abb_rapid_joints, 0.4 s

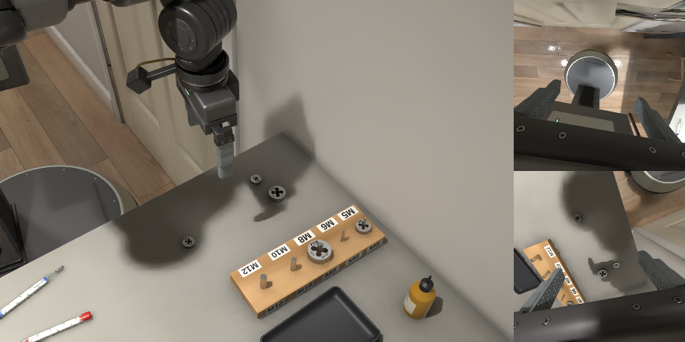R joints -5 123 6 118 -73 29 125, 355 -525 171, 0 0 -100, -1 100 0, 110. L joints 148 2 -89 106 -71 55 -156, 316 -14 334, 0 0 -100, 0 -100 0, 110. Torso joints 549. Camera 180 -1054 730, 29 60 -75, 90 -43 0
T_ROB_R: MoveAbsJ [-4.5,123.1,5.9,118.1,-73.3,29.0,125.2], vmax, fine, tool0;
T_ROB_R: g_MoveTo 110.0;
T_ROB_L: MoveAbsJ [147.5,2.4,-89.2,105.8,-70.7,55.4,-155.9], vmax, fine, tool0;
T_ROB_L: g_MoveTo 110.0;
Set_torso [548.9];

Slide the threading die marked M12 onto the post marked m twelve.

T_ROB_R: MoveAbsJ [-12.2,126.7,-0.5,105.6,-64.9,30.5,87.7], vmax, fine, tool0;
T_ROB_R: g_MoveTo 54.3;
T_ROB_L: MoveAbsJ [147.5,2.4,-89.3,105.8,-70.7,55.3,-156.0], vmax, fine, tool0;
